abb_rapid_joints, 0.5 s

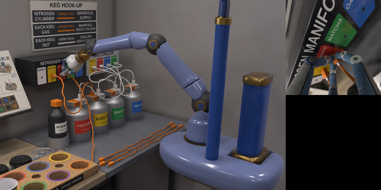R joints -10 38 7 66 -37 27 -140, 806 137 339, 82 0 -57, -57 0 -82, 6, tips 0 -5 141, 13 5 145, -13 6 145. Torso joints 581. Base. Camera -568 1346 702, 56 -79 -26, -81 -58 2
MoveAbsJ [-10.1,38.3,7.4,65.5,-37.4,26.7,-140.0], vmax, fine, tool0;
g_MoveTo 6.3;
Set_thumb [0.0,-4.9,141.3];
Set_index [13.1,4.8,145.1];
Set_middle [-13.4,6.0,144.9];
Set_torso [581.4];
Set_base [0.0,0.0,0.0];

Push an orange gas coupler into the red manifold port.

MoveAbsJ [-10.4,33.9,7.4,69.7,-37.5,27.1,-139.3], vmax, fine, tool0;
g_MoveTo 15.5;
Set_thumb [0.0,-10.6,142.1];
Set_index [18.1,8.3,145.5];
Set_middle [-17.3,9.7,145.3];
